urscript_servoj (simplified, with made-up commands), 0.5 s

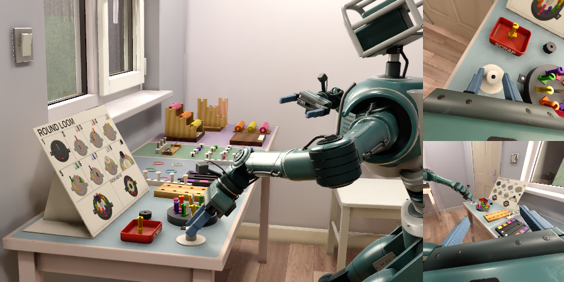R joints -20 42 46 136 -57 64 -57, 327 -253 989, 51 86 -7, 83 -47 28, 110. L joints 74 81 -91 126 -143 65 80, 457 380 775, 60 21 -77, 34 -94 1, 41. Torso joints 250. Base. Camera 20 1576 1259, 30 -93 -21, -95 -32 2
right: servoj([-0.3506, 0.7374, 0.8079, 2.3749, -0.9862, 1.1219, -0.9926])
right: rq_move(0)
left: servoj([1.2846, 1.4138, -1.5960, 2.1925, -2.4889, 1.1305, 1.3933])
left: rq_move(160)
set_torso([0.250])
set_base([0.000, 0.000, 0.0000])

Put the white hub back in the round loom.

left: servoj([1.2707, 1.4078, -1.6025, 2.1853, -2.5085, 1.1207, 1.4056])
left: rq_move(214)
